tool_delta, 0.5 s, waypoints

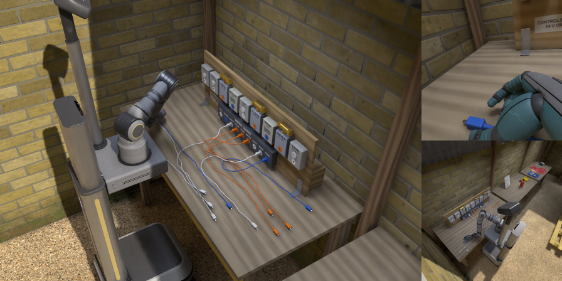R -315 1290 1826, -41 57 71, 86 0 50, 24, tips 13 14 104, 13 65 105, 5 36 62. Base. Camera 1318, -1 63 78, 100 1 0

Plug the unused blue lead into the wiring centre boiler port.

R492501519500500500489t500507500i500491500m500500500
